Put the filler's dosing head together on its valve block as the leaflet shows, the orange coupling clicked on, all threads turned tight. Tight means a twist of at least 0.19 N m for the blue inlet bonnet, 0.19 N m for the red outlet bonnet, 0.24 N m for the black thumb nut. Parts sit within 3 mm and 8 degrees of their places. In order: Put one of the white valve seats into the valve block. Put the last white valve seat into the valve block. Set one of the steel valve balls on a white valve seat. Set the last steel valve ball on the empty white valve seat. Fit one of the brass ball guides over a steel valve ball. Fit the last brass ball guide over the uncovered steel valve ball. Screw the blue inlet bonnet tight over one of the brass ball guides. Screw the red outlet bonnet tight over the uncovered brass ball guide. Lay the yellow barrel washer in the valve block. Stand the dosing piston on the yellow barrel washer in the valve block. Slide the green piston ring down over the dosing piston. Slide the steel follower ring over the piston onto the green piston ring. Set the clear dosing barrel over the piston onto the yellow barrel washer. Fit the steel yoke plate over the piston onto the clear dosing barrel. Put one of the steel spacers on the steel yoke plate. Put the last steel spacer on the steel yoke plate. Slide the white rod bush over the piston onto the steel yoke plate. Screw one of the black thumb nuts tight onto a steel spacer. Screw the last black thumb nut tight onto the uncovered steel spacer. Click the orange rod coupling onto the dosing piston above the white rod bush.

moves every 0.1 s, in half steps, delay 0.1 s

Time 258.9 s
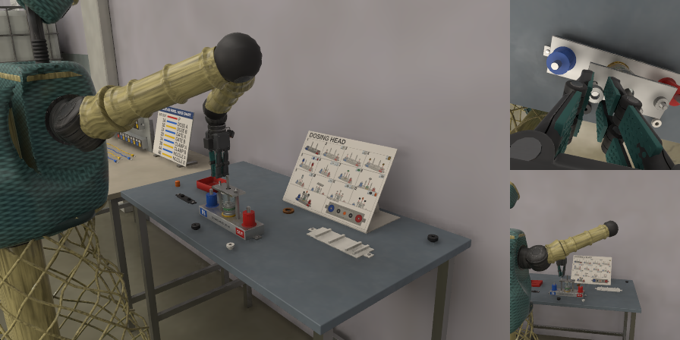C517 R466620635500600500558500419016e489515526

R500500500
hold
R500502500
R497506501
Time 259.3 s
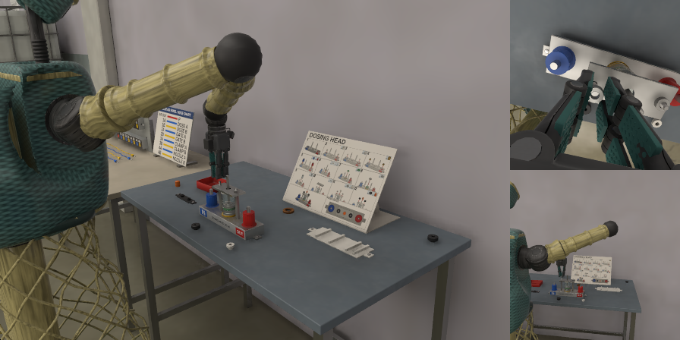C517 R466620634500600500558500419016e489515526

R497514501
R497522501
R497528501
R500526500
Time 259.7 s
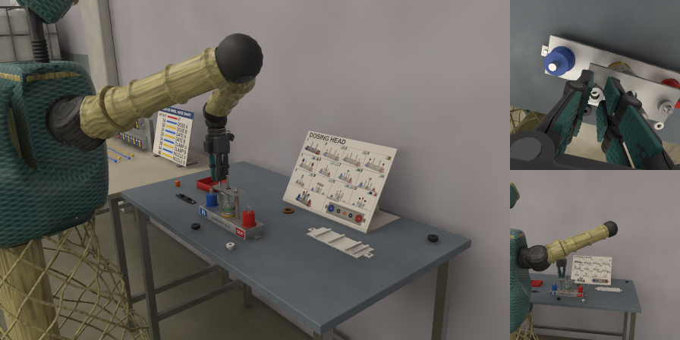C517 R465624634500600500558500418016e491516529

R500518500
R500508500
hold
hold
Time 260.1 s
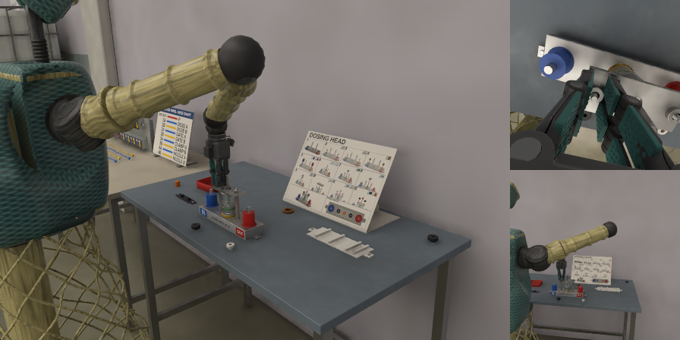C517 R465627634500600500558500419016e491516529

R500500500500500500510
hold
hold
R499500502
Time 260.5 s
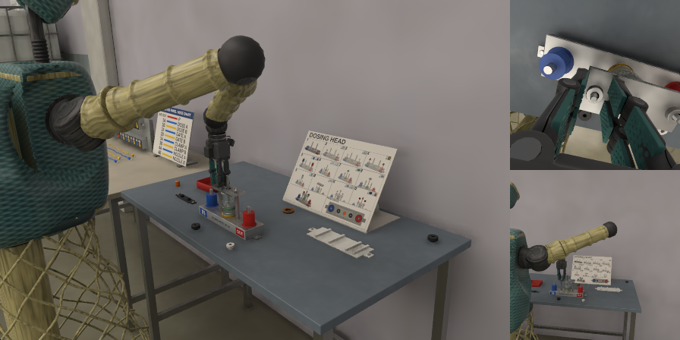C517 R466627634500600500558500419026e491516529

hold
hold
hold
hold
R500488500e497502493
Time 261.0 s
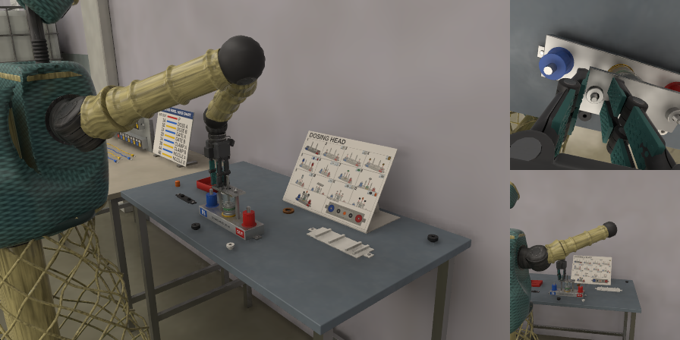C517 R466627634500600500558500419026e491516529

R499472502e494496487
R497448501e486486480
R498434496e482482473
R500440484e479492457
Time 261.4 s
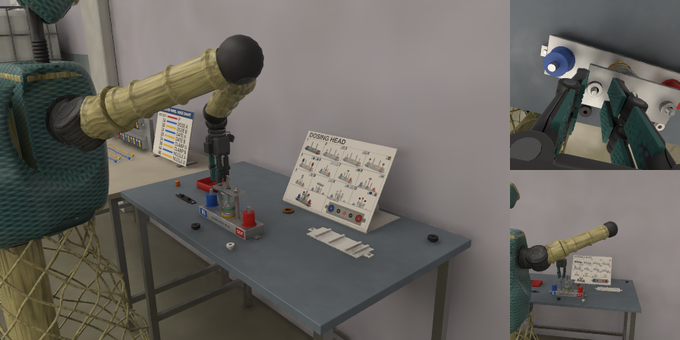C517 R466619634500600500558500419026e489514525

R506454466499500502514
R511476439
R514492415
R514504408e456588380
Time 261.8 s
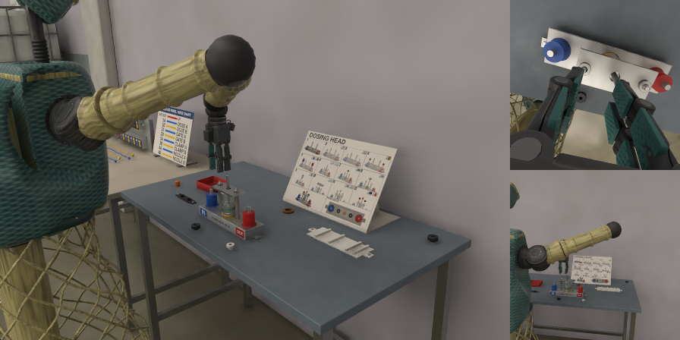C517 R468611625500600500558500419040e482521507

R513510409
R511528416
R511546420
R509558426
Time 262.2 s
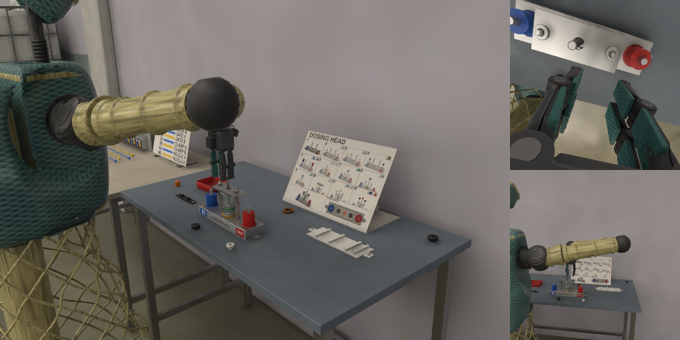C517 R471613608500600501558501418040e474539488

R507562430
R506570431
R506580431
R508584432
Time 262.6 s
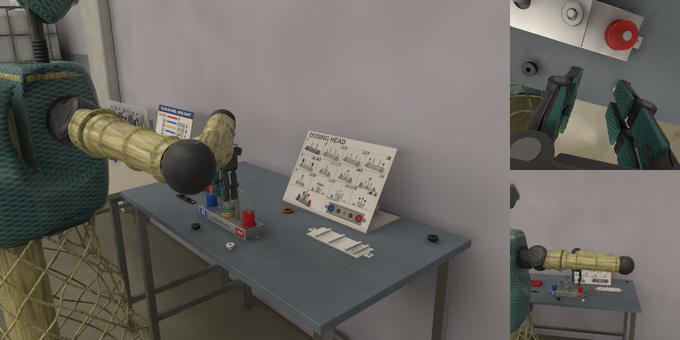C517 R474629590500600501558501418040e455577470

R506584436
R504576444
R505564454
R502548469
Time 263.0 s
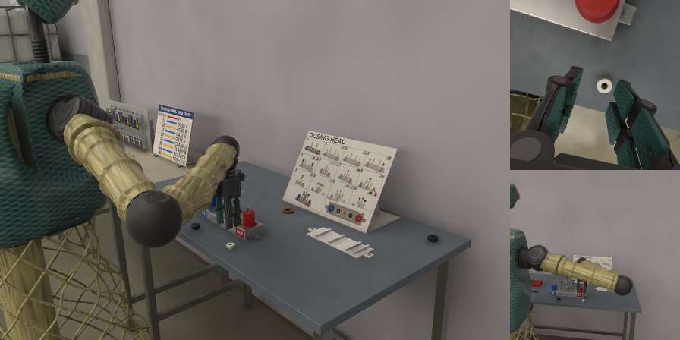C517 R475644579500600500558500418040e441591463

R500534484
R500520496500500500500
hold
hold
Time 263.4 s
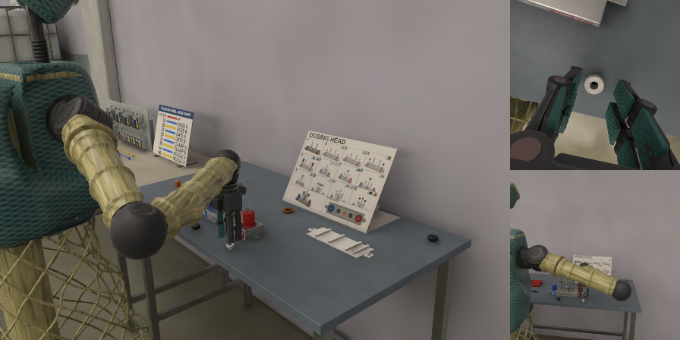C517 R476652574500600500558500418040e435594461

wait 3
R499498502
hold
hold
R499500502
hold
hold
R499504502
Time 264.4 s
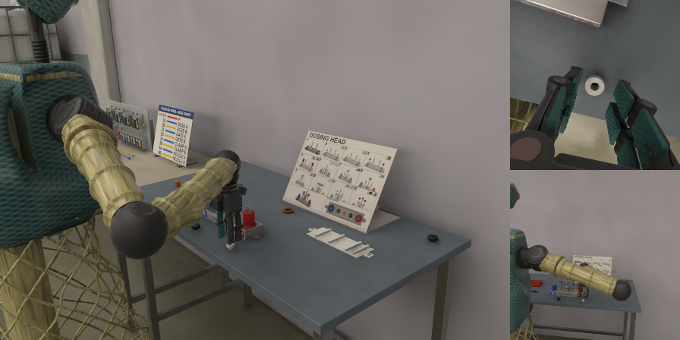C517 R476652574500600500557500418040e436594461

R499512502e499506502
R499522502
R499528502
R500524500
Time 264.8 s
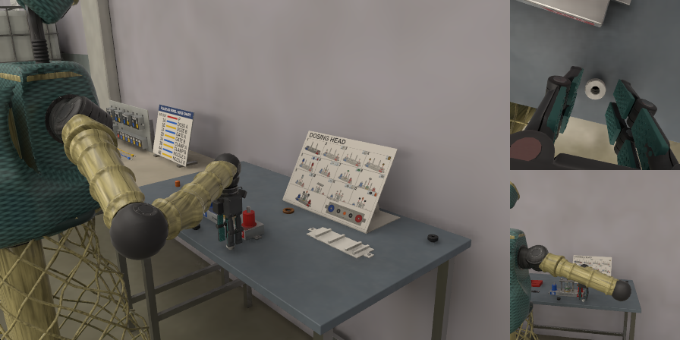C517 R476656575500600500557500418040e436594461

R499514502
R499506502
hold
hold
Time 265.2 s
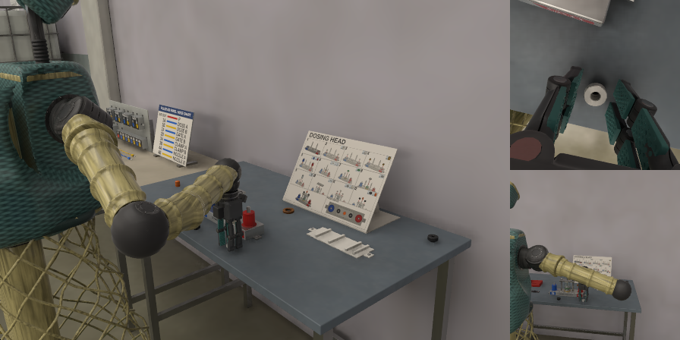C517 R476658575500600500557500418040e436594461

R500498500500500500480
hold
hold
hold
hold
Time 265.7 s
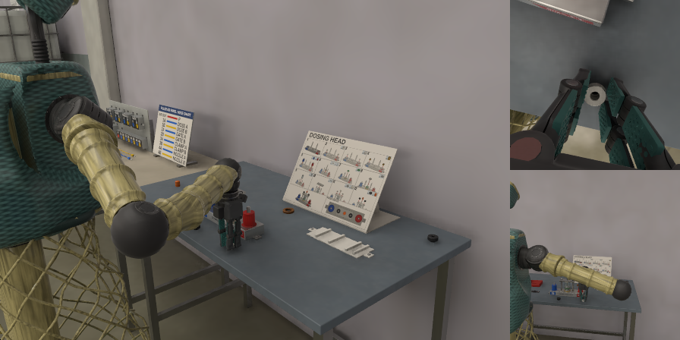C517 R476658575500600500557500418023e436594461

R499500502500500500496
hold
hold
R499486502
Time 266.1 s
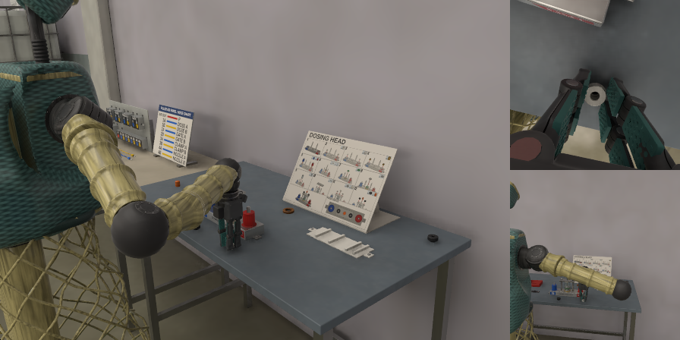C517 R476658575500600500557500418022e436594461

R499472502e499504502
R498456511e511496504
R497444524e532480512
R499428541e559456522
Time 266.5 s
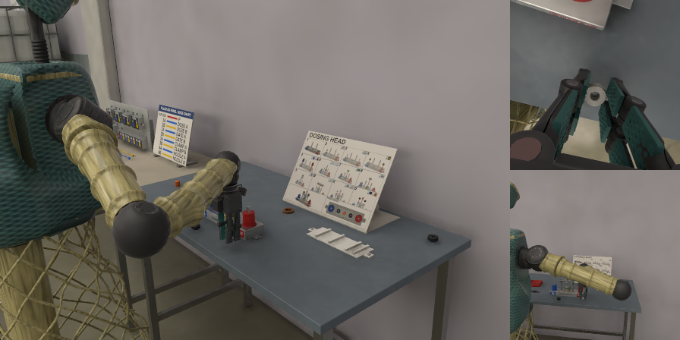C517 R475649577500600500557500418022e439592463

R499414556e581430532
R500408563e589410538
R498406562500500500500
R497410566
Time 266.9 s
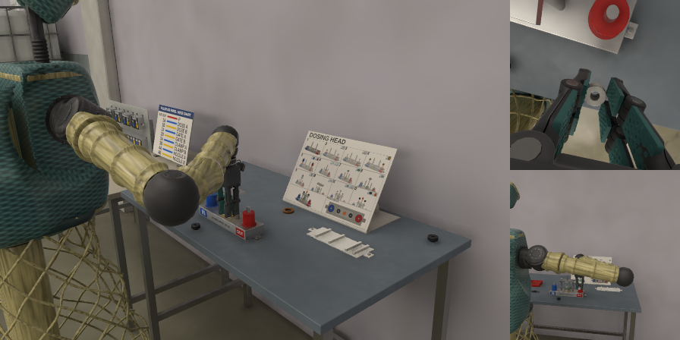C517 R475631589500600500558499418022e457574471

R497414571
R497422578e573360569
R497428582e565374579
R497446587e559378592
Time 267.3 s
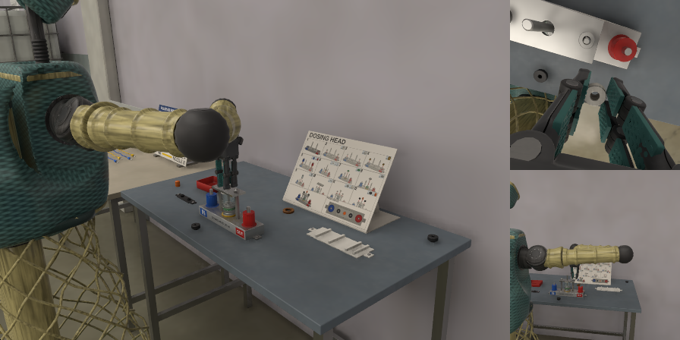C517 R474614605500600499558499418022e473544486

R499458591e553388598
R498476581e542416586
R497490563e530444570
R498504538
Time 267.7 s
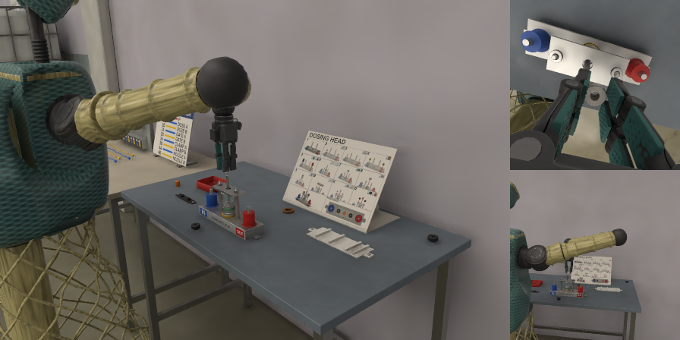C517 R473608622500600499558499418022e482524505

R501514517
R501512505
hold
hold
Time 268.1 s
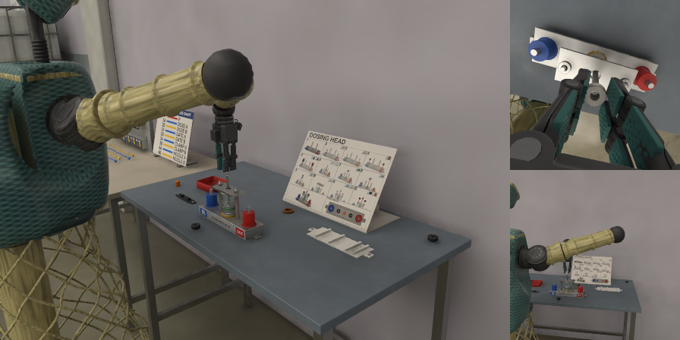C517 R473610624500600500558500418022e483523508

R499510502
R500520500
R500532500
R500538500
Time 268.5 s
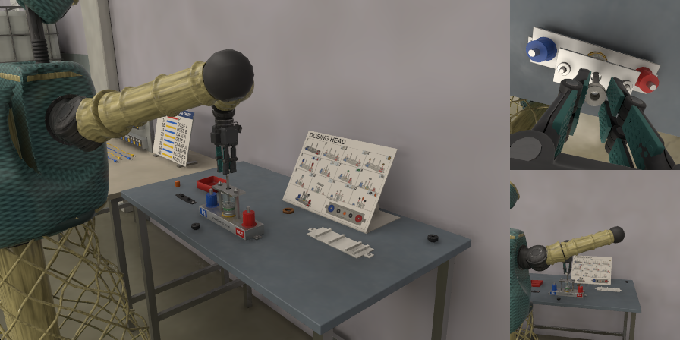C517 R473614624500600500558500418022e484523509

R499542502
R499542502e510512511
R499534502e508512510
R500524500e506510506
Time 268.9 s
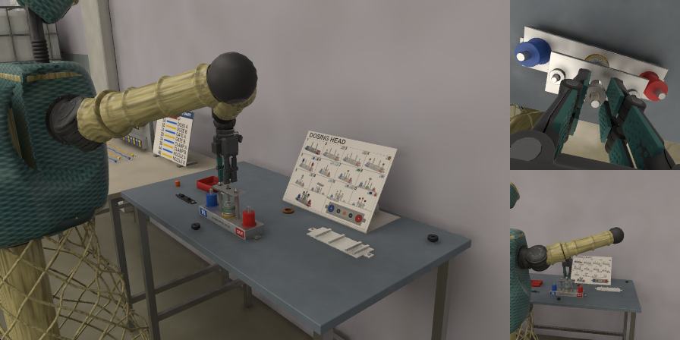C517 R473622624499600500558500418022e486525511

R500510500
hold
R497500501
hold
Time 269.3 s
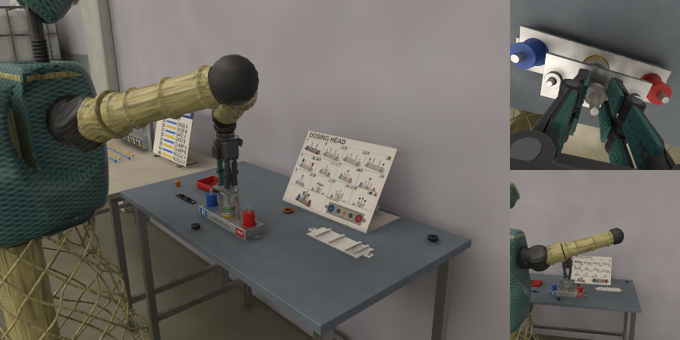C517 R473624624500600500558500418022e487526511

hold
R500504500
R500508500
R500510500
R499510502
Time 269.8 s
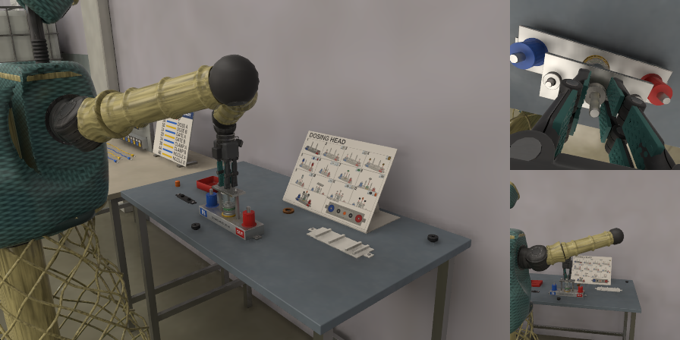C517 R473625624500600500558500418022e487526512

R497506501
hold
hold
hold
